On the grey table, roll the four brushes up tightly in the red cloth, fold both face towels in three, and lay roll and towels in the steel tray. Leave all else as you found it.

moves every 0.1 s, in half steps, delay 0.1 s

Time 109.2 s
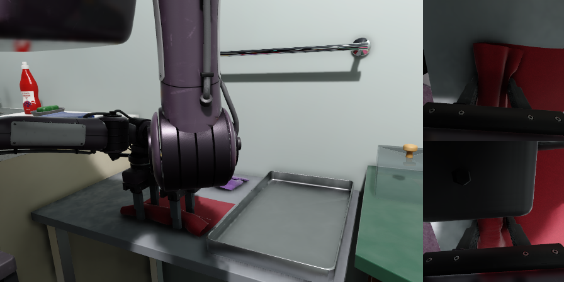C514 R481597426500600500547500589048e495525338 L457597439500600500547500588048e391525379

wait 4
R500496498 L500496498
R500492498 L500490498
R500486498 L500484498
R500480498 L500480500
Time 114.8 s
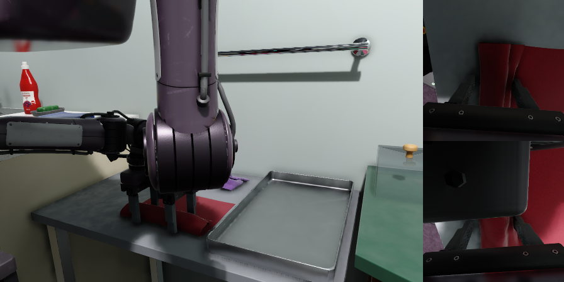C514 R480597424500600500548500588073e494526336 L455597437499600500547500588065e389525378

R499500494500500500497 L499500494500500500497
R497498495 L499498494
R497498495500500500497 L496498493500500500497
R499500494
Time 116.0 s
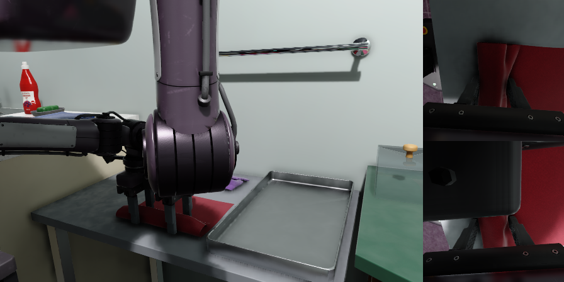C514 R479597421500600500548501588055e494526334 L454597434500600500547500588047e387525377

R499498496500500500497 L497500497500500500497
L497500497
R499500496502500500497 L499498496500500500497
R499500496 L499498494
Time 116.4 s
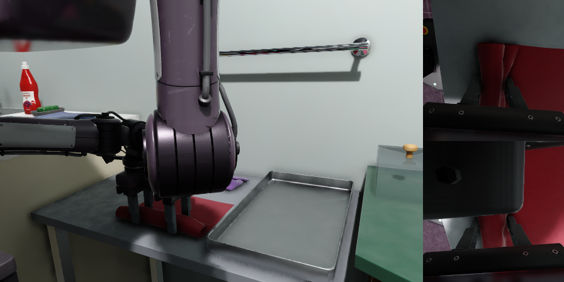C514 R479597421500600499548501588049e494526334 L454597434500600500547500588041e386525376

R497500495500500500497 L497500495500500500497
hold
R500498498500500500497
hold
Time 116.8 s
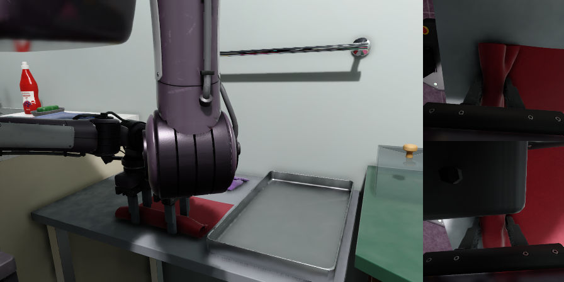C514 R478597420500600500547500588043e494526333 L453597433500600500547500588035e386525376

R500498498500500500497
R500500498
R500500498500500500497
hold
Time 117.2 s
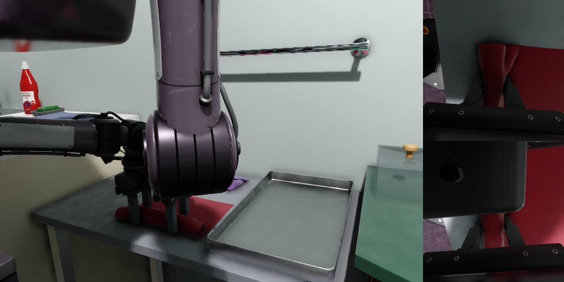C514 R478597420500600500547500588037e494526333 L453597433500600500547500588035e386525376

hold
R500498498500498500512 L502498498500500500511
hold
L502498498
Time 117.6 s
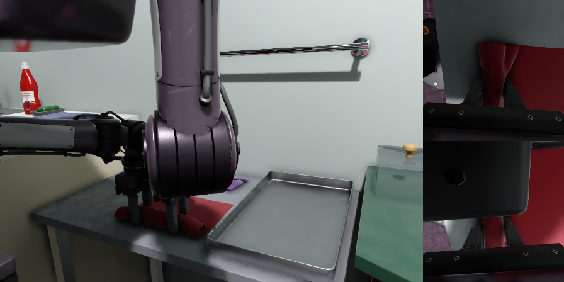C514 R478597420500600500547500588034e494526333 L454597433500600500547500588035e386525376

R500500500
L500498498
hold
hold
R500498498
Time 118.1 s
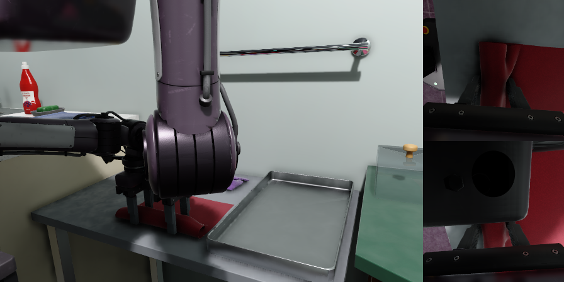C514 R478597420500600500547500588046e494526333 L454597433500600500547500588046e386525376

R500496498 L500496498
R500492498 L500492498
R500486498 L500486498
R500480498 L500480498
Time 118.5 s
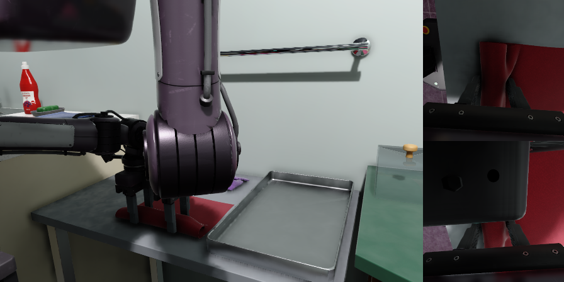C514 R478596420500600500547500588046e495526333 L454596433500600500547500588046e386525376

R500474498 L500474498
R500472498 L500470498
R500468498 L502468500
R504466499500500498497 L502468502500498500497
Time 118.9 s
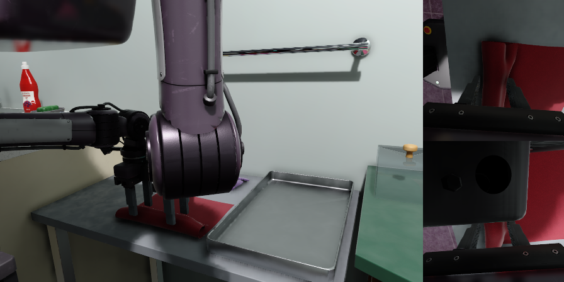C514 R478590420500600500547500588046e495526332 L454590433500600500547500588046e385524376

R524474507 L511474514
R542484515 L522482526
R551488520500500502497 L528488533500500500497
R553488519 L528488533
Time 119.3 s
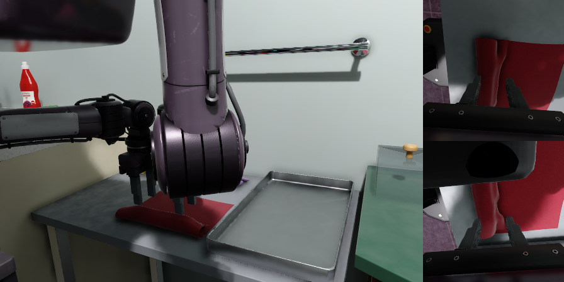C514 R484585423500600500547500588040e497526333 L457585437500600500546500589040e387525378

R553488517500500500497 L527488531500500500497
R553488517 L527486531
R551488520500500500497 L528486533502500500497
R549488518 L525488531
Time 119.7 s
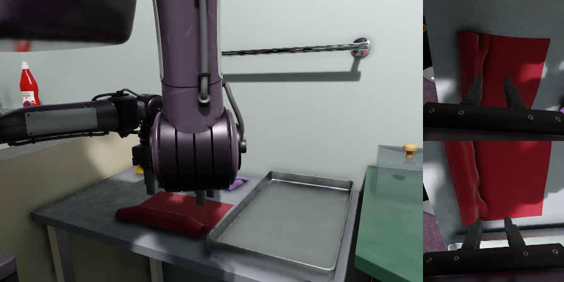C514 R496583427500600500547501588034e496526336 L463583445500600500546500589034e394526384

R531492510 L514492517
L503496503
hold
hold
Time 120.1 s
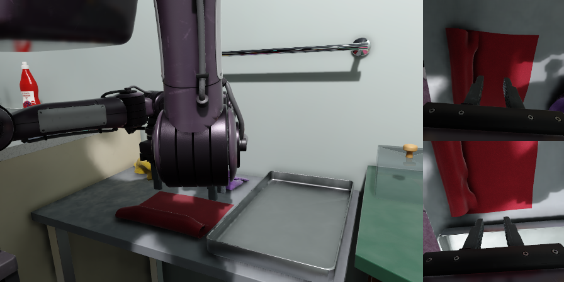C514 R502582429499600500547501588034e496525339 L466582448500600500546500589034e398525388

R498498498502500498497 L500500498500500500497
L500500500500500500497
R502500500500500500500 B503503500
B512512500
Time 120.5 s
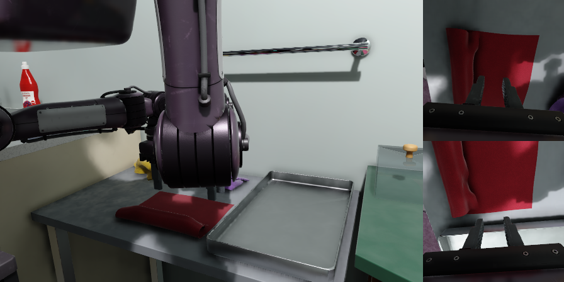C514 R502582429500600500547500589033e497525338 L466582448500600500546500589031e398525388

R498498500 B521521500
B525525499
B520520500
B510510500
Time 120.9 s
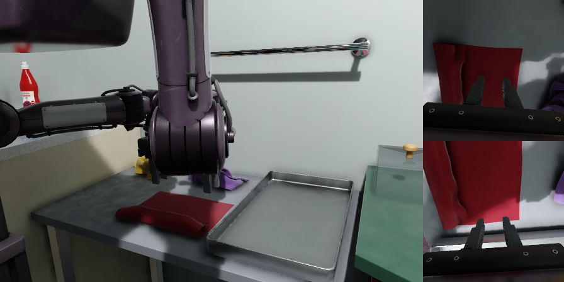C514 R498582441500600500547500588031e493525349 L462582460500600500546500589031e395525398

hold
hold
hold
hold
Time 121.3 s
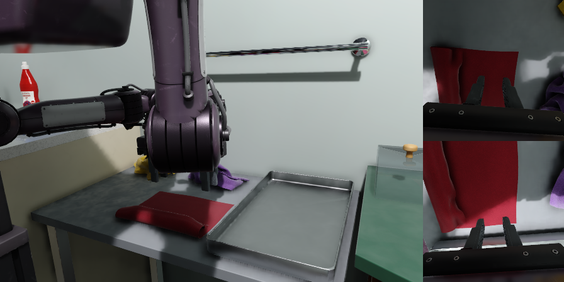C514 R498581441500600500547500588031e492526351 L462581460500600501547499588031e393525401

hold
hold
hold
hold
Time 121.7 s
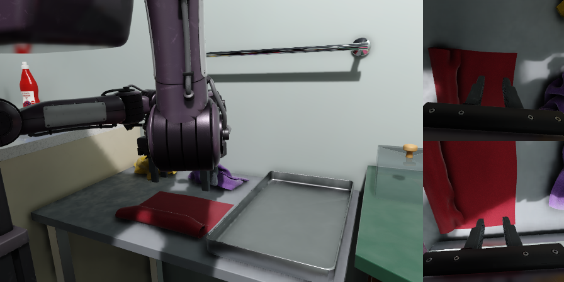C514 R497582443500600500547500588031e492525352 L462582462500600500546500589031e394525401

hold
R506508511 L506510511
R511520524 L513520524
R512524526 L516522527
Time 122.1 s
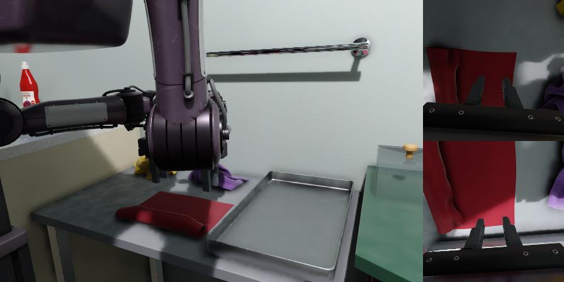C514 R498582443500600500547500588031e492525353 L462582462500600500546500589031e395525402

R511522520 L513522522
R509520512 L509520512
R504518509 L506518507
R501518506 L503518503
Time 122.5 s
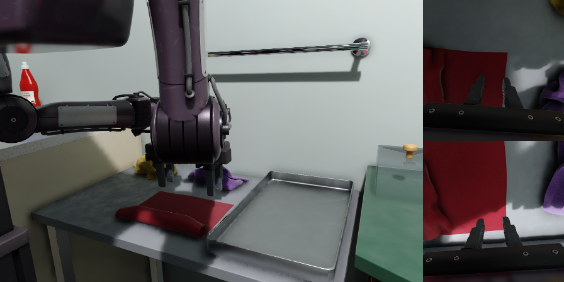C514 R501588448500600500547500588031e492525358 L465588467500600500546500589031e399525405

R500518502 L501520504
R500518502 L500518502
R500516500 L500516500
R500508498
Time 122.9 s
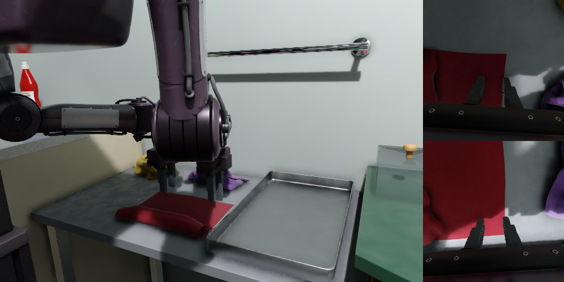C514 R501593449500600500547500588031e492525360 L466593468500600500546500589031e400524407

L498502498
hold
R500500498
hold
hold
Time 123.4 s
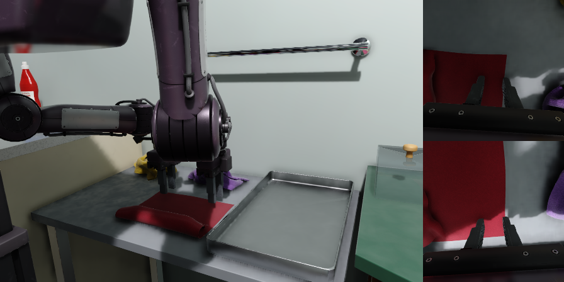C514 R501593449500600500547500588031e492525360 L466593468500600500546500589031e400524407

hold
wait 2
R500504498 L498506498500502500500
R498510498 L498512498
R498512498 L497512497
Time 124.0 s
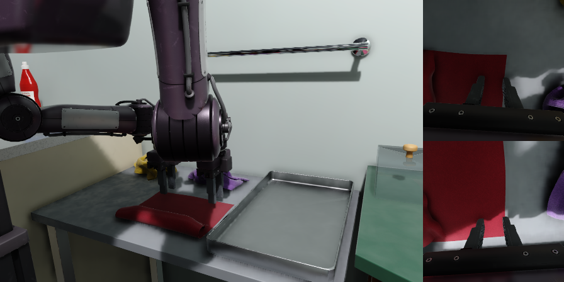C514 R501594449500600500547500588031e492525360 L465594468500600500547500588031e400524407

R498510498 L499508496
R500506498 L499508496
R500504498 L500506498500500498500
R500504498
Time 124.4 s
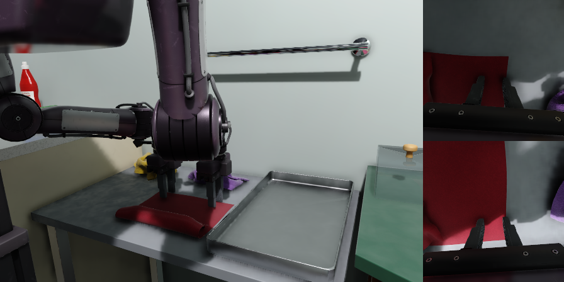C514 R501596449500600500547500588031e492525360 L465597468500600500547500588031e401524407

L498502498
R500500498
R500500498 L500500498
hold
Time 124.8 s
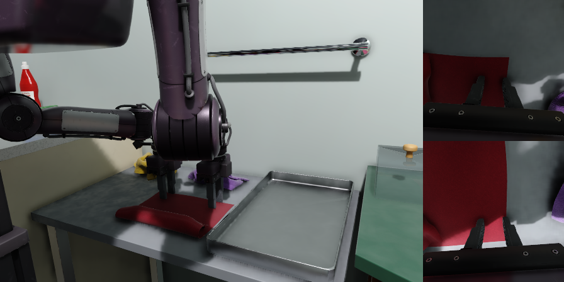C514 R501597449500600500547500588031e492524361 L465597468500600500547500588031e401524406

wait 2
R500500498 L500500500
R500502498 L500502500
L500504498
R500500500
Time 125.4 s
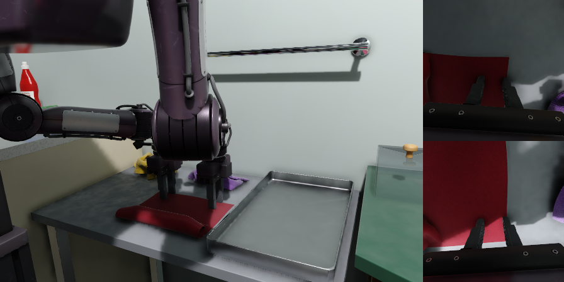C514 R501598449500600500547500588031e492524361 L465598468500600500547500588031e401524406

R500502500 L498506498
R500502500500502500497 L498504498500500500497
hold
R500504498500500500500
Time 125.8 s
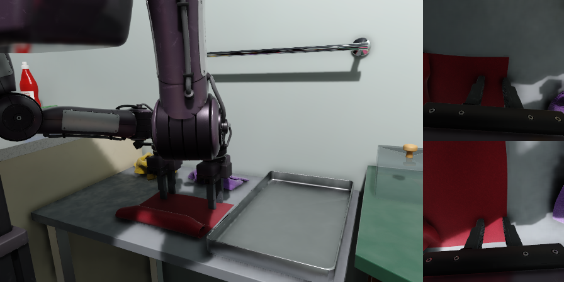C514 R501598449500600500547500588031e492524361 L465598468501600500547500588031e401524407

hold
R500502498500500500497 L498504498498500500497
hold
R499504496500500500497 L497504497500500502497
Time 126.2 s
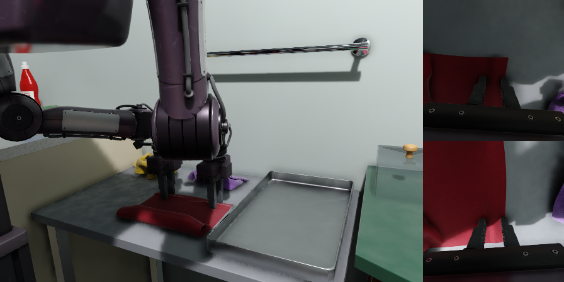C514 R501598449500600500547500588026e492524361 L465598468501600500547500588025e401524407

hold
R499502496500500500497 L497504497500500500497
hold
R500504498500500500497 L497504497498500500497
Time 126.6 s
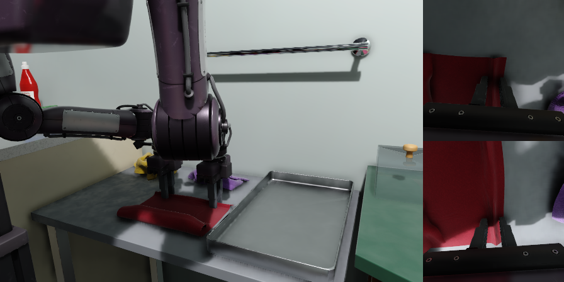C514 R501598449500600500547500588020e492524361 L465598468500600500547500588019e401524407

hold
R500502498500500500497 L497504497500500500497
hold
R499502496500500500497 L497506497500500500497
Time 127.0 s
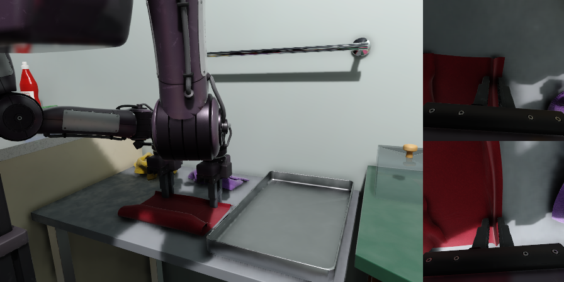C514 R501598449500600501547500588014e492524361 L465598468501600500547500588014e401524407

R499504496
R499504496500500500497 L497504497498500502497
hold
R500502498498500500497 L498506498500500500497
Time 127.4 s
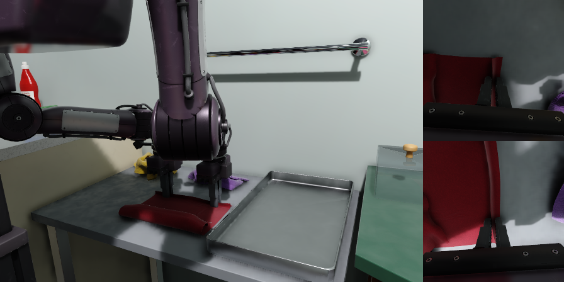C514 R501598449500600501547499588007e492524361 L465598468501600500547500588007e401524407

hold
R500504498500500500500 L498504498
hold
hold
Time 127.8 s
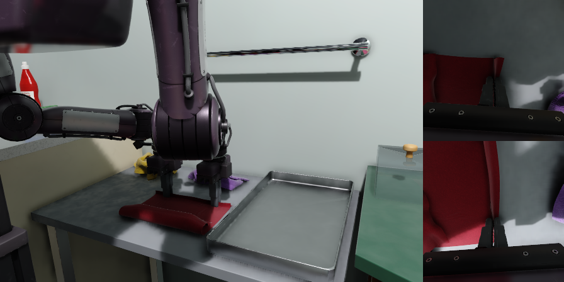C514 R501598449500600500547500588002e492524361 L465598468500600500547500588002e401524407

hold
hold
hold
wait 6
R499490496 L497490495
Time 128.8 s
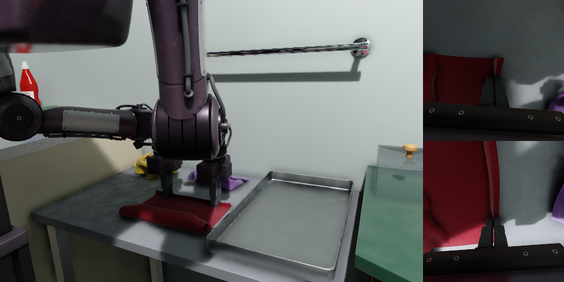C514 R501598449500600500547500588002e492524361 L465598468500600500547500588002e401524407

R499474494502500500500 L496474493
R496464493 L496466491502500500500
R495462489502500498500 L494464489504498499500
R493466487502500498500 L494466489
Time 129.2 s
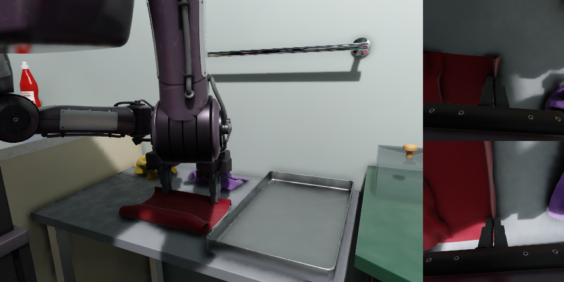C514 R501594449500600501547499588002e492525359 L465594468500600500547500588002e399525405

R493468487504500499500 L495468489502500500500
R495470487 L493470487504500499500
R492470483502500500500 L490470484503500497500
R490470482502500498500 L489472480
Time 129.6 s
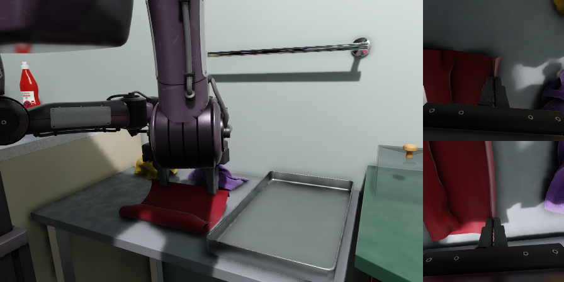C514 R499587446501600503547497588002e492525354 L464587465501600502547497588002e395525403

R489472480503500497500 L491472479502500500500
R491474477 L489474478504500499500
R488474474504500499500 L488474474503500497500
R485474470503500497500 L485474470503500497500
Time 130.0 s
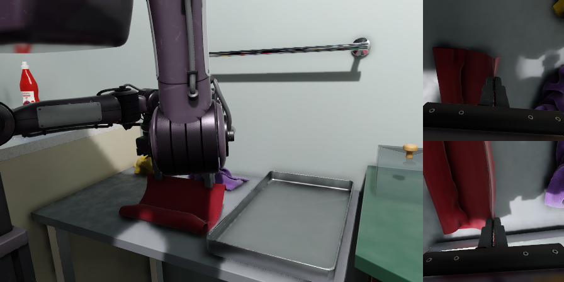C514 R497580442502600505547494588002e493526349 L462580461502600505547494588002e390526400

R483476467503500497500 L485474468504500499500
R483480467503500497500 L484478467504500499500
R485484468503500497500 L484484467503500497500
R485488468504500499500 L483488469503500497500
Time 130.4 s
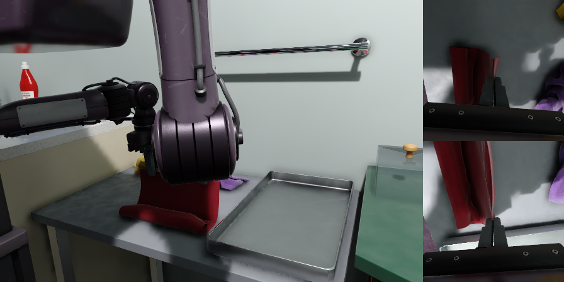C514 R494575435504600508547491588002e496525341 L458575454504600508546491588002e383525397

R485492468504500499500 L485492468503500497500
R485494468503500497500 L483494469504500499500
R485494468503500497500 L483494469504500499500
R485496468504500499500 L485496468503500497500
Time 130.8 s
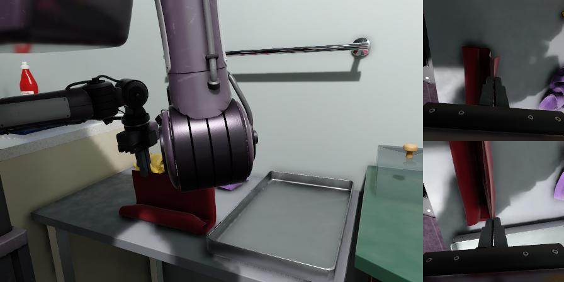C514 R491573429506599511547487587002e500524333 L455573447506599511546488588002e375524394

R483498469504500499500 L485498468503500497500
R484502467503500497500 L485502468506500499500
R485506468503500497500 L485506468
R485512468505500497500 L483512469503502497500
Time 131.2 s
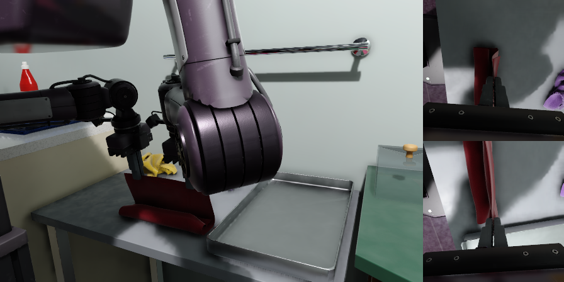C514 R487573422508599514547484587002e506521327 L452573441507599514546484587002e366521395

R485518468 L485518468503502497500
R485520470504500499500 L485520470503500497500
R486520474504500499500 L486520474503500497500
R489522476503500497500 L487522476503500497500
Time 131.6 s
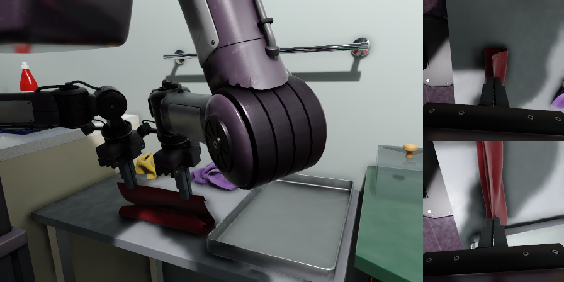C514 R484576415509598517546481586002e514518323 L448576434509598517546481587002e358518397

R489522480503500497500 L489522478504500499500
R490524482 L489524480504500499500
R492526481502500500500 L490526484
R492528481504498499500 L492528483502500498500
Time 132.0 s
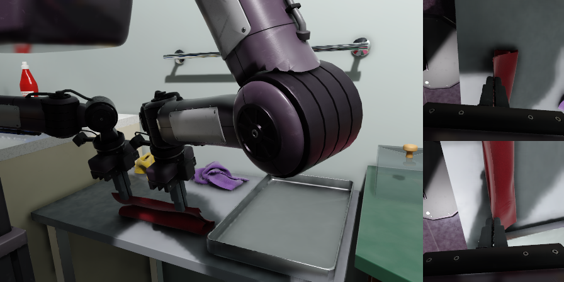C514 R482581411511598519546478586002e520515323 L446581430510598520546478586002e353515402

R493526485 L495526485
R496516491502500500500 L496516491502500500500
hold
hold
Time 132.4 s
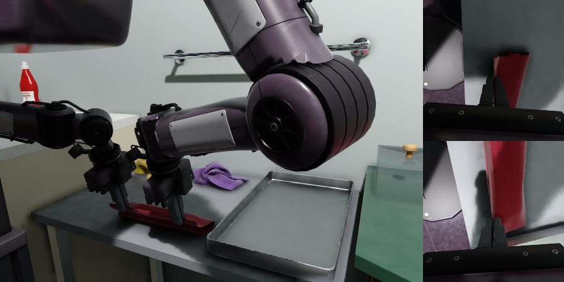C514 R480587408511597521545476586002e524514324 L445587427511597521546476586002e352514404

hold
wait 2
R498498500
hold
hold
